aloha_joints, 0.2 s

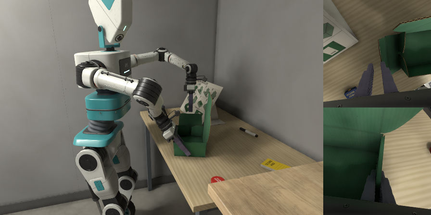R joints 84 27 -126 116 25 -70 116, 475 -120 804, 61 -1 -79, -1 -100 0, 9. L joints 102 44 -113 96 -81 73 -132, 487 224 923, 0 -5 -100, -2 -100 5, 20. Torso joints 391. Base. Camera 474 -1093 1342, -13 95 -29, 99 13 -2
[1.782, 0.769, -1.970, 1.674, -1.407, 1.268, -2.309, 0.15, 1.463, 0.479, -2.203, 2.018, 0.435, -1.222, 2.027, 0.07, 0.391, 0.000, 0.000, 0.000]

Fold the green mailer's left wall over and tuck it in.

[1.724, 0.836, -1.973, 1.649, -1.391, 1.194, -2.409, 0.09, 1.465, 0.479, -2.203, 2.019, 0.436, -1.223, 2.027, 0.00, 0.390, 0.000, 0.000, 0.000]
